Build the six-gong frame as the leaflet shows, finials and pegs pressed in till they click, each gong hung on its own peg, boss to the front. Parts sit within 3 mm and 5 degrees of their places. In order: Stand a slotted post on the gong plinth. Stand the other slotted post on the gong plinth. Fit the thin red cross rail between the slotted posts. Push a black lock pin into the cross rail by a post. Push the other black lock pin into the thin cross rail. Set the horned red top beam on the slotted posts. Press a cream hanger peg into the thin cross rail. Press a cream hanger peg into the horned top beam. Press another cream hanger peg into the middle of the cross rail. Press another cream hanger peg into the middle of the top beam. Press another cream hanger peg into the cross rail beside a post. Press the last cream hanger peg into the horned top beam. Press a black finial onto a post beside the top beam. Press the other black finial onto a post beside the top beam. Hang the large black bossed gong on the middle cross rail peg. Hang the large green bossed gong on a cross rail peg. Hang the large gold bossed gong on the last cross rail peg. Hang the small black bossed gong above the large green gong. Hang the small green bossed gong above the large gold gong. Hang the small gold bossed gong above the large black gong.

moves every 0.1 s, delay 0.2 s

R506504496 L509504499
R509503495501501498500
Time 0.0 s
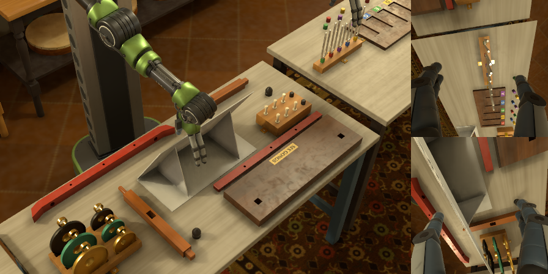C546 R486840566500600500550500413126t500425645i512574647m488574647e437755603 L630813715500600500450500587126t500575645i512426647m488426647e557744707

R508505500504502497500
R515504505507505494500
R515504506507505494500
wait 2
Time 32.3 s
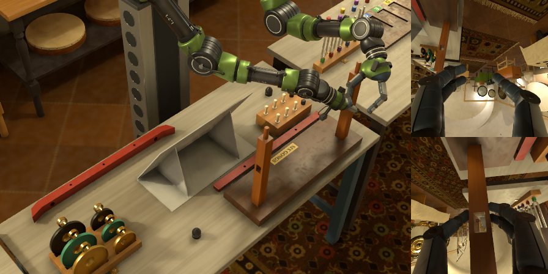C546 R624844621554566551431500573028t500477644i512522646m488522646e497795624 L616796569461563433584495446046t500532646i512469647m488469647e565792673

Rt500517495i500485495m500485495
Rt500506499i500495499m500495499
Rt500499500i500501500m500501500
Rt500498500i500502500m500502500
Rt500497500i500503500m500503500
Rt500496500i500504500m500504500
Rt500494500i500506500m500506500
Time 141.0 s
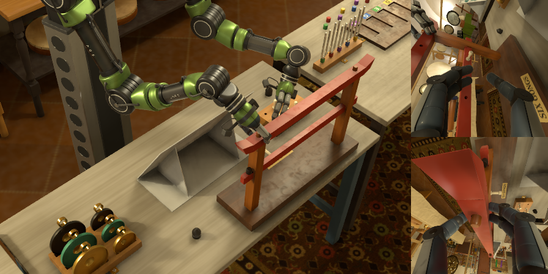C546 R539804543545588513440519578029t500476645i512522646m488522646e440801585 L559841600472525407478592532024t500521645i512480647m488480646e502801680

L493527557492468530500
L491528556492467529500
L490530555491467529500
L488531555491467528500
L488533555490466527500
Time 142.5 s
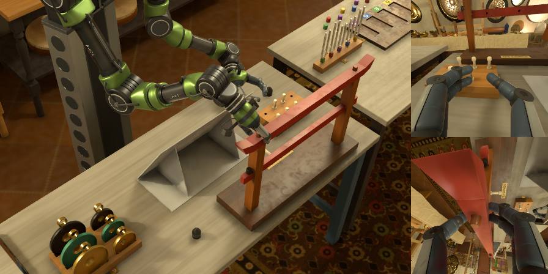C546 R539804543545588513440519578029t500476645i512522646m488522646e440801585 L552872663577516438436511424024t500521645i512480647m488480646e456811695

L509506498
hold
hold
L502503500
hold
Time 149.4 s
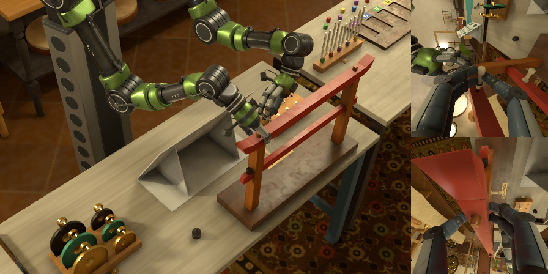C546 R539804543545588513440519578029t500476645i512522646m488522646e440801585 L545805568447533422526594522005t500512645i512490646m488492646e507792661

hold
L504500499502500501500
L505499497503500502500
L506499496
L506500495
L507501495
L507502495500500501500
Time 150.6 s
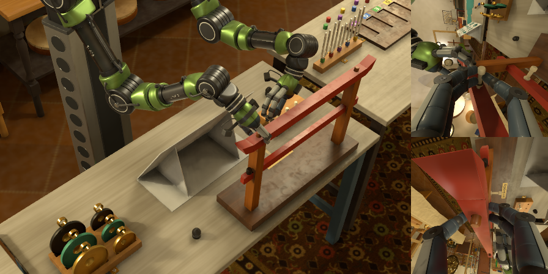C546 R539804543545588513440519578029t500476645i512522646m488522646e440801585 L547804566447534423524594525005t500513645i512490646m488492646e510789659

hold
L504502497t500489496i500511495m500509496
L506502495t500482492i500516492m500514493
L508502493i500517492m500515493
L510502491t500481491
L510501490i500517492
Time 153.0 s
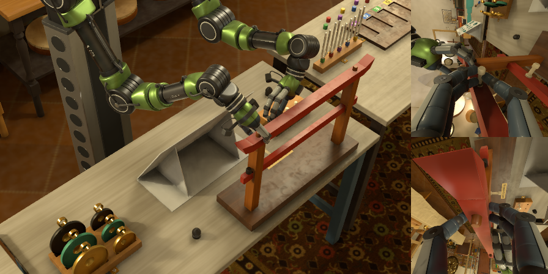C546 R539804543544589513440518578030t500476645i512523646m488523646e440801585 L548804565447534422524594525004t500512645i512490646m488493646e510788658

Rt500497500i500503500m500503500 Lt500503500i500497500m500496500
Rt500496500i500504500m500504500 Lt500503500i500496500m500495500
Rt500492500i500507500m500507500 Lt500508500i500493500m500490501
Lt500505500
Li500495500
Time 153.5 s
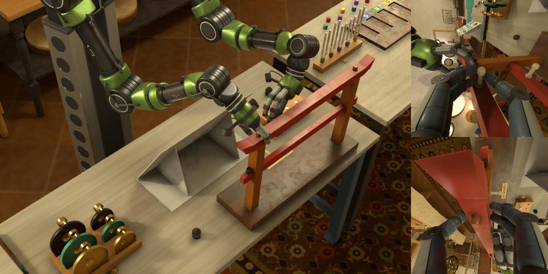C546 R539804543544589512441519578038t500472645i512527646m488527646e440801585 L548804565447534422524594525012t500516645i512486646m488488646e510788658

Ri500502500m500502500 Lm500497500
R501501500 L503502501
R499496500 L506500506
R495489499t500499500i500502500m500502500 L511497513
R491479497 L517493523499498502500
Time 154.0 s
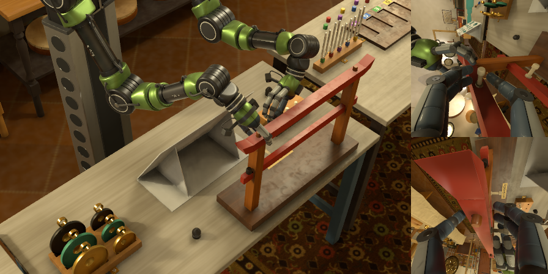C546 R539804543545589512441519578049t500466645i512532646m488532646e440801585 L548804565447534422524594525023t500521645i512480646m488481647e510788658

R489472499 L522492533498495505500
R500471510500501500500 L522499546495487512500
R516475524499502500500 L520510558492480519500
R534482539498503499500 L514523567490474525500
R546489548496504497500 L508533570488471529500
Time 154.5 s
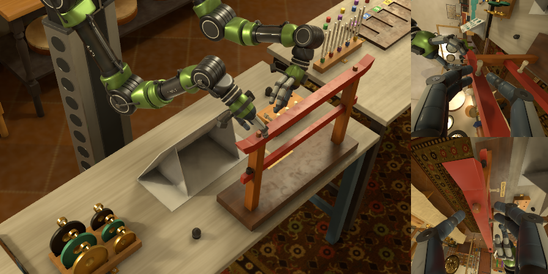C546 R536796542545589512441519579051t500465645i512534646m488534646e441800584 L553801574450530419519595524024t500521645i512480646m488480647e512790663

R550496552494504494500 L502541570487470530500
R549504550491504492500 L498546568487469531500
R542514539492503492500 L495549567487469530500
R535523527493502494500 L493550565487469530500
R527528515 L492551564487469530500
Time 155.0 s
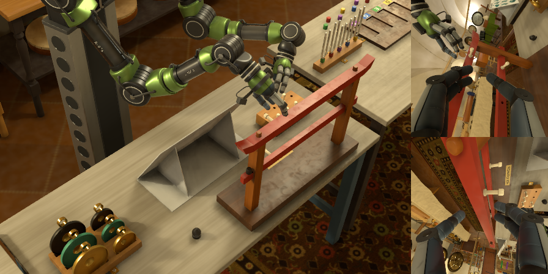C546 R553791561550586503447528580052t500465645i512534646m488534646e449798591 L557814603482501402472596506024t500521645i512480646m488480647e495804684

R523528507 L492552562487469531500
R519527502 L492553561487468531500
R517524500 L492553561487468531500
R513518500 L492553560488468530500
R509512500 L493552560488469530500
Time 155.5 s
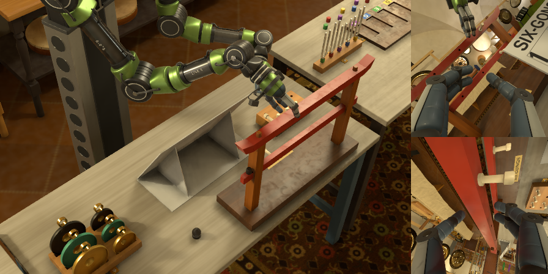C546 R562800566554584499449534579052t500465645i512534646m488534646e450798595 L554833627528485405441575471024t500521645i512480646m488480647e470810695

L494552558488469530500
L495552557487468530500
L497552555487468530500
L501552553487468530500
L507551549488468530500
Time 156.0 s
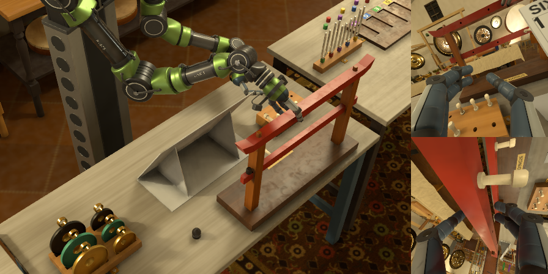C546 R565804566554584499449534579052t500465645i512534646m488534646e450798595 L552852651569491428437541434024t500521645i512480646m488480647e453810696

L513548543488469530500
L521542531489472527500
L526533519491476523500
L527523508494484516500
L523515501497490509500
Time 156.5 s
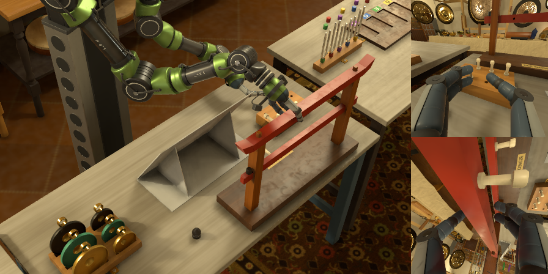C546 R565804566554584499449534579052t500465645i512534646m488534646e450798595 L556871669591514462461507408024t500521645i512480646m488480647e448810693

L516509499
hold
L505503499500500501500
hold
hold
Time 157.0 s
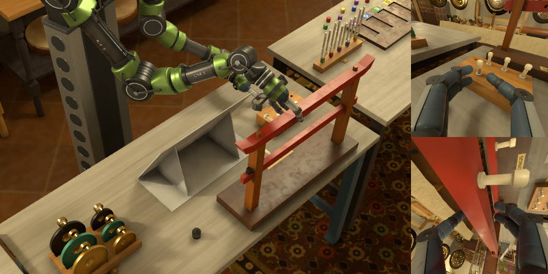C546 R565804566554584499449534579052t500465645i512534646m488534646e450798595 L563875670593522472471500404024t500521645i512480646m488480647e452810695

hold
hold
hold
L501503500
L500504500
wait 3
Rt500504500i500496500m500496500 L506504499
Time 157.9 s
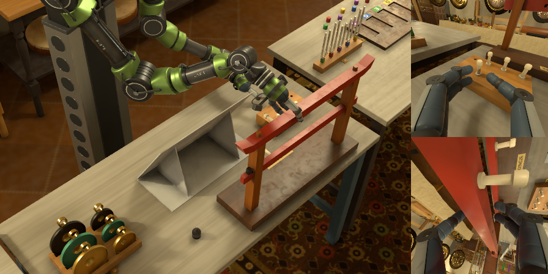C546 R565804566554584499449534579052t500465645i512534646m488534646e450798595 L563875670593523472471500404024t500521645i512480646m488480647e452810695

Rt500512500i500488500m500488500 L511505498
L518507496
Rt500511500i500488500m500488500 L522508495
Rt500501500i500500499m500500499 L525509493
Rt500504498i500498499m500498499 L525509493t500497500i500504500m500504500
Rt500509497i500495498m500495498 L520508495t500496500i500505500m500505500
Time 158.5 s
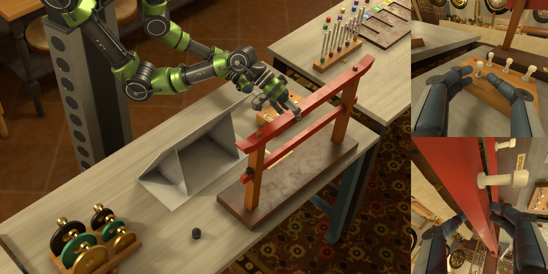C546 R565804566554584499449534579035t500474645i512526647m488526647e450798595 L566876669593522472471500404024t500521645i512480646m488480647e456811696

Rt500509497i500493498 L512506497t500496500m500505500
Rt500510497i500491498m500491498 Lt500496500i500505500m500505500
Lt500496500i500505500m500505500
Lt500496500i500505500m500505500
Lt500496500i500505500m500505500
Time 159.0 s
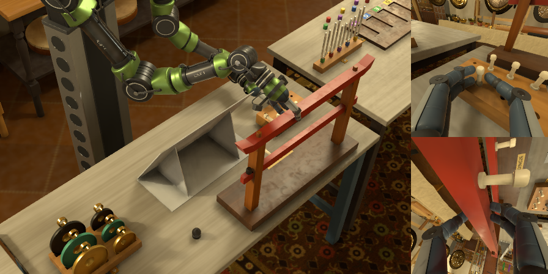C546 R565804566554584499449534579034t500475645i512526646m488526646e450798595 L573878667593522472471500404015t500517645i512485647m488485647e464811697

Lt500498500i500505500m500505500
Lt500501500i500500499m500503500
Lt500496498i500504498m500503498
Lt500491496i500506497m500505497
Lt500488495i500509497m500507496
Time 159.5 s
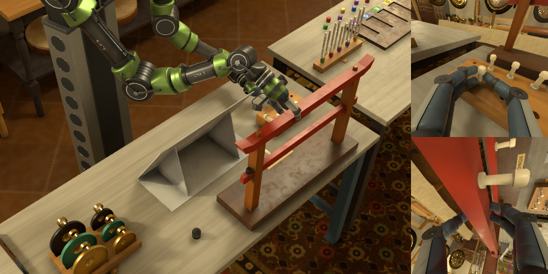C546 R565804566554584499449534579033t500475645i512525646m488525646e450798595 L573878667593523472471500404007t500514646i512489647m488490647e464811697

L502502500
L502497500
L502491500t500491496i500509496
L501482501501500499500
L501474500502502498500
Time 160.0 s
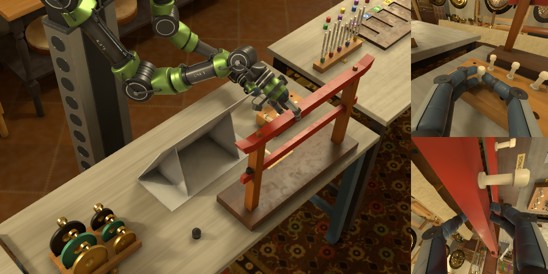C546 R565804566554584499449534579033t500475645i512525646m488525646e450798595 L573878667593523472471500404005t500512645i512489647m488491646e463811697

L501467496505509492500
L499463491509517486500
L498465484513524480500
L496470479516528477500
L496475473517530475500
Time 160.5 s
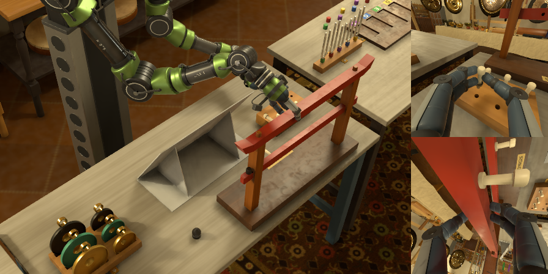C546 R565804566554584499449534579033t500475645i512525646m488525646e450798595 L573867665592518466464506407005t500512644i512489646m488491646e458811696

L496479470518531474500
L495483468518532474500
L495486467518532474500
L495489466518532475500
L496490466518532475500
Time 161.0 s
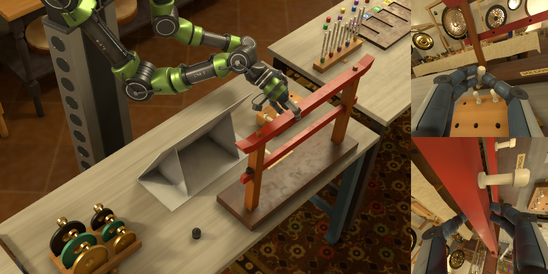C546 R565804566554584499449534579033t500475645i512525646m488525646e450798595 L571855655575501434440542432005t500512644i512489646m488491646e464811697

L496490465518532475500
L496491465518532474500
L496491464518532474500
L497491463518532474500
L497491462518531474500
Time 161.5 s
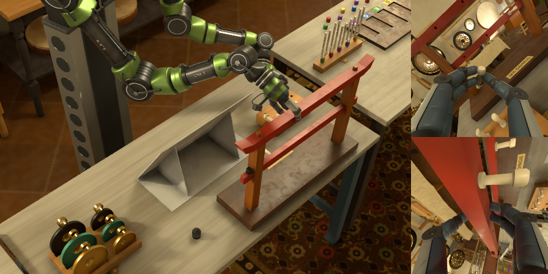C546 R565804566554584499449534579033t500475645i512525646m488525646e450798595 L567850640541501409440576474005t500512644i512489646m488491646e476810696

L498491462519531474500
L498491461519531474500
L499491460519532475500
L499491459518532475500
L501491457518531475500
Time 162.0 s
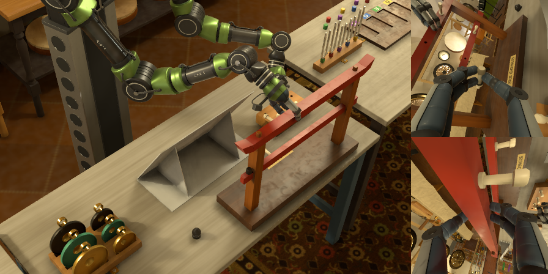C546 R565804566554584499449534579033t500475645i512525646m488525646e450798595 L565846625502518402469594516005t500512644i512489646m488491646e487807692

L502491456518531474500
L505491454518531474500
L509492452518531474500
L514493451517529476500
L517495456514524480500
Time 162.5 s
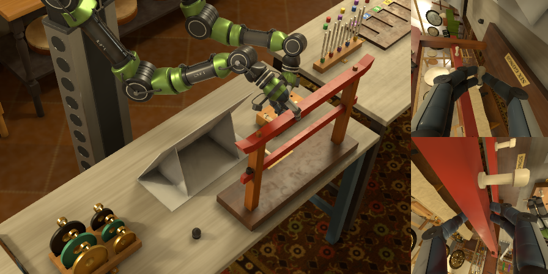C546 R565804566554584499449534579033t500475645i512525646m488525646e450798595 L564843609473546415515589543005t500512644i512489646m488491646e499802682

L519497463511518485500
L517499473507511491500
L515500481
L511501489
L508502494
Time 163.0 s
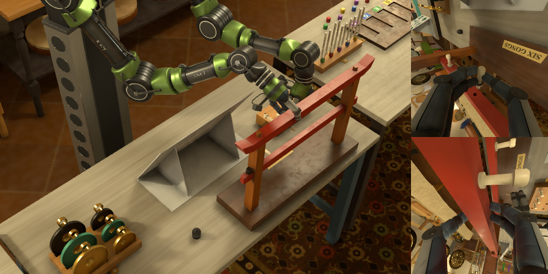C546 R565804566554584499449534579033t500475645i512525646m488525646e450798595 L569841593464568436550572548005t500512644i512489646m488491646e510793667

hold
hold
hold
hold
hold
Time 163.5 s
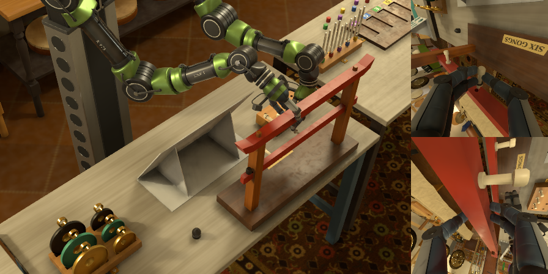C546 R565804566554584499449534579033t500475645i512525646m488525646e450798595 L571840590464569437552571548005t500512644i512489646m488491646e513790664

L502502499
hold
L503502499
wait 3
L502501498500497500500
L502500495499495500500
L503500494
L505501494500497500500
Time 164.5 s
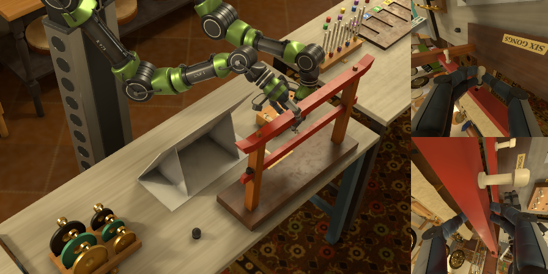C546 R565804566554584499449534579033t500475645i512525646m488525646e450798595 L572840590464569437552571548005t500512644i512489646m488491646e513790664

L506502494
L507502495
L506502495
Lt500492497i500510496m500506498
hold
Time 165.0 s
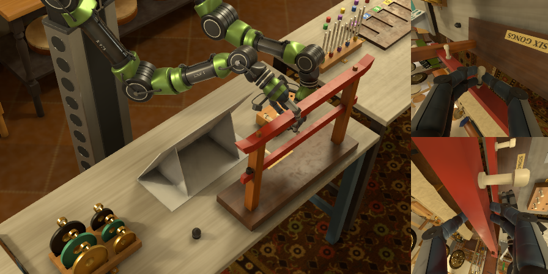C546 R565804566554584499449534579033t500475645i512525646m488525646e450798595 L573840588467569436550571550005t500512644i512489646m488491646e513789663

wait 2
L503502498
Rt500515496i500488497m500488497 L505502497t500486494i500514494m500510496
Rt500519493i500484495m500484495 L507502494t500482492i500517492m500513494
Rt500520493 L509502493t500482491
Rt500521493i500484495m500484495 L509502491i500517492m500514494
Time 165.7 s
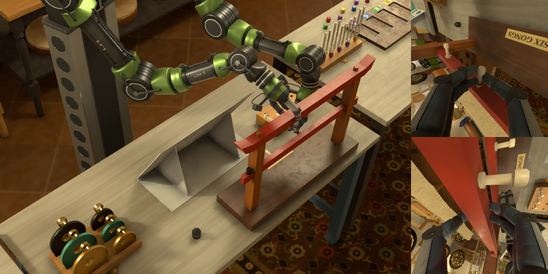C546 R565804566554584499449534579033t500475645i512525646m488525646e450798595 L573840587467569436550571550005t500512644i512490646m488492646e514788663

L510502491
L511502490t500483492i500518491
L510502491
L507502494
Rt500522492i500487496m500488496 L504502498t500482491i500516493m500515493
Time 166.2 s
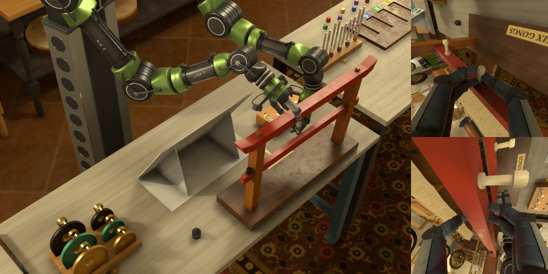C546 R565804566554584499449534579032t500474645i512523646m488522646e450798595 L575840585466569436550571550004t500511644i512490646m488491646e516785661

L501502501
L499502503
L498502504
L498502504
hold
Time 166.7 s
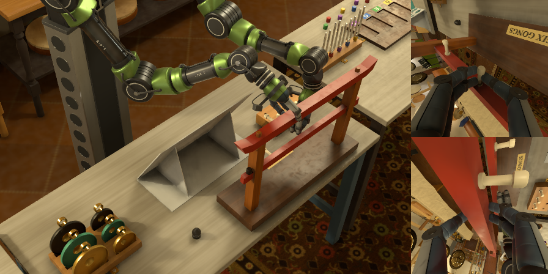C546 R565804566554584499449533579031t500475645i512523646m488523646e450798595 L575840585467569436550571550004t500511644i512489646m488492646e516786661

Ri500485496m500485496
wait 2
Lt500486494i500513495m500511495
R502502500 Lt500495498i500504498m500504498
Lt500501500i500499500m500499500
Lt500502500i500498500m500498500
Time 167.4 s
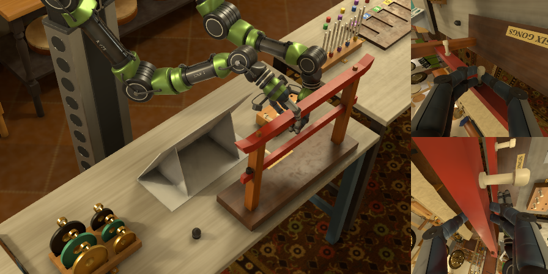C546 R565804566554584499448534579031t500476645i512524646m488525646e450798595 L574840586467569435550571550004t500511644i512489647m488492646e515787662

Lt500503500i500497500m500497500
Lt500504500i500496500m500496500
Lt500508500i500493499m500491500
Lt500506501i500494500
hold
hold
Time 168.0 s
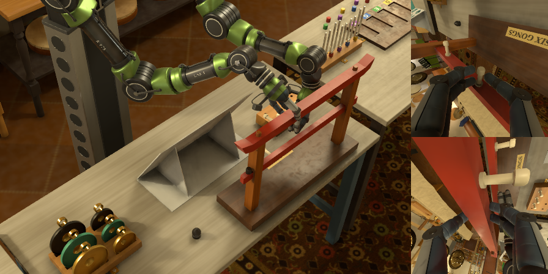C546 R564804566554584499448534579031t500476645i512524646m488524646e450798595 L574840586467569436550571550018t500519644i512483646m488485646e515787662

L502502501
L505497505m500499500
L507492510
L511484518499498502500
L513479525497496504500
L511480534494488511500
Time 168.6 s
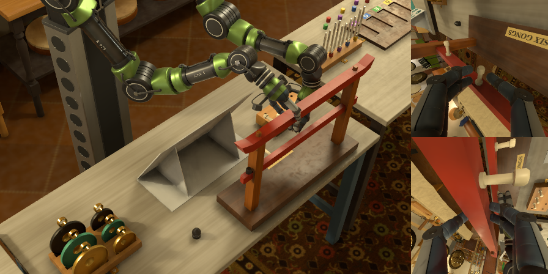C546 R565804566554584499448534579031t500476645i512524646m488524646e450798595 L575839587467569436550571550024t500521645i512480647m488481646e515787663

L506486541490481518500
L498498544487475524500
L492507544486472526500
L487516542485471527500
L483521540485471528500
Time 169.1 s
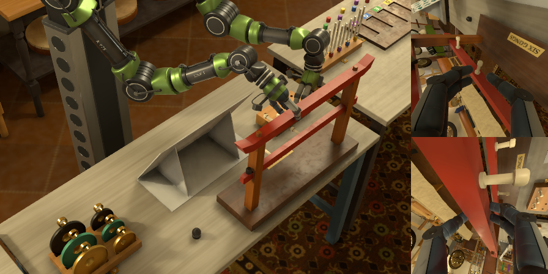C546 R565804566554584499448534579031t500476645i512524646m488524646e450798595 L577831600470558424530581551024t500521645i512480647m488480646e514792672

L481526538485471528500
L479528537485471528500
L478529536485471527500
L477530535484470527500
L477531534484470527500
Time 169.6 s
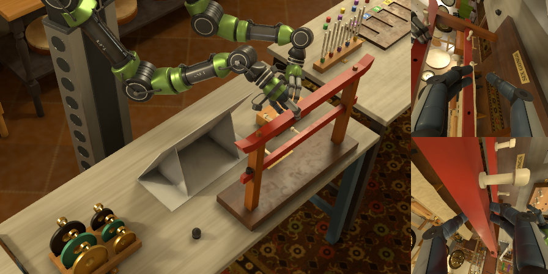C546 R564804566554584499448534579031t500476645i512524646m488524646e450798595 L571838615488533406480592535024t500521645i512480647m488480646e501802686

L477532533485470527500
L477532532485470528500
Ri500484495m500484495 L477532532485470528500
L477532531485470527500
L478532530485470527500
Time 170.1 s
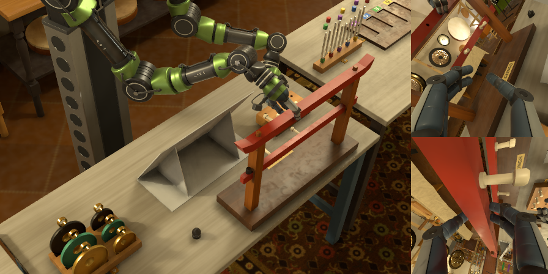C546 R564804566554584499448534579031t500476645i512524646m488524646e450798595 L562848628519513403440580499024t500521645i512480647m488480646e481809694

L479532529485470527500
L480533527485470527500
L483533526485470527500
L486533523485470527500
L492531519485471526500
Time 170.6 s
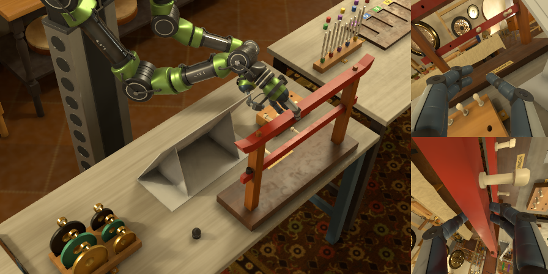C546 R564804566554584499448534579031t500476645i512524646m488524646e450798595 L553860640553508416425550457024t500521645i512480647m488480646e462811697

L497530514486472526500
L507527505487474523500
L515523498489478520500
L518517493492485514500
L517512492496491508500
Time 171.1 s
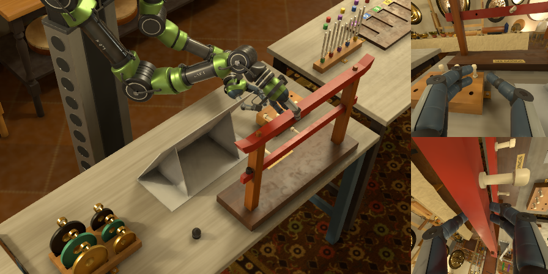C546 R564804566554584499448534579031t500476645i512524646m488524646e450798595 L551871647578517439437513423024t500521645i512480647m488480646e451810697

L512508494
L508505496
hold
hold
hold
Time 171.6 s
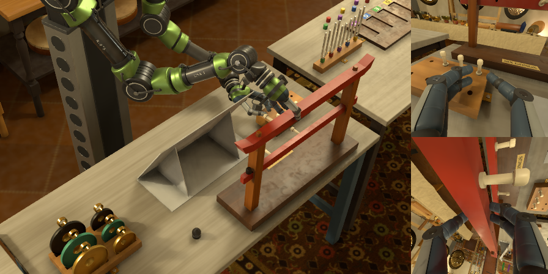C546 R565804566554584499448534579031t500476645i512524646m488524646e450798595 L556875645583523449448500415024t500521645i512480647m488480646e454810698

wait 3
L501503501
hold
hold
L501503500
L501503500
hold
hold
L505504498
L510505495
L516506491
L521508488
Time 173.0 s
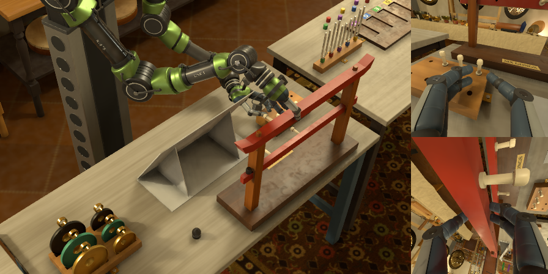C546 R564804566554584499448534579031t500476645i512524646m488524646e450798595 L556875645583523449448500415024t500521645i512480647m488480646e455810698

L523509487499501501500
L523509486t500496500i500505500m500503500
L517507490t500495500m500504500
Li500506500
L505504498500500500500t500495500i500506500m500504500
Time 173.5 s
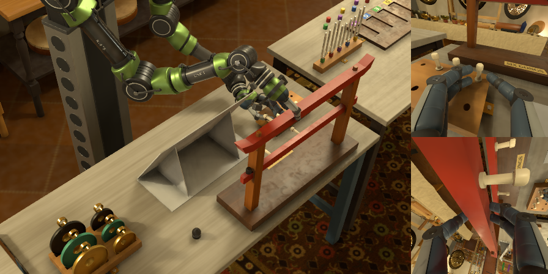C546 R565804566554584499448534579031t500476645i512524646m488524646e450798595 L562877641583523449448500415024t500521645i512480647m488480646e464811696

Lt500495500i500506500m500504500
Lt500495500i500506499m500504500
Lt500495500i500506499m500504500
Lt500501500i500501500m500504501
Lm500504500
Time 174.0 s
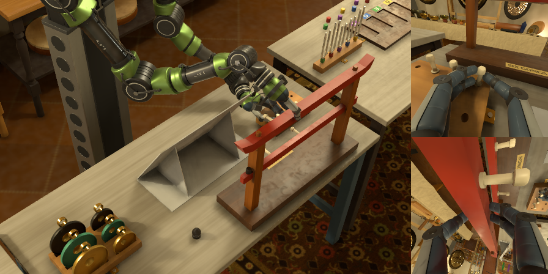C546 R564804566554584499448534579031t500476645i512524646m488524646e450798595 L565878639583522449447499415010t500514645i512488647m488486646e467811696

Lt500497499i500503499m500501500
Lt500491497i500506497m500502498
Lt500487495i500509496m500504497
L501502500t500488495i500510496m500506497
L501497500i500511496
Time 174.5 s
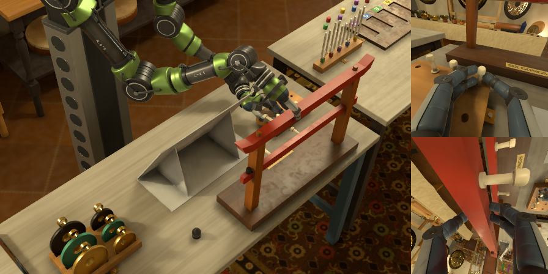C546 R565804566554584499448534579031t500476645i512524646m488524646e450798595 L566878639583522449447499415007t500513646i512489647m488489647e467811696

L501490500
L502482500500501499500m500506498
L502474500501502498500
L502463498502508491500
L500456495504514484500
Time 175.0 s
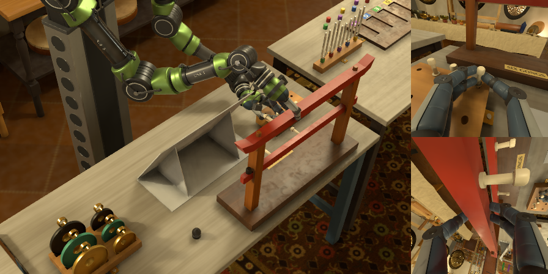C546 R565804566554584499448534579031t500476645i512524646m488524646e450798595 L565875639583523448447500415005t500511645i512489647m488489646e465811696

L500450491506521476500
L499450486507525471500
L498452483508528468500
L498456481509529467500
L498459479509530467500
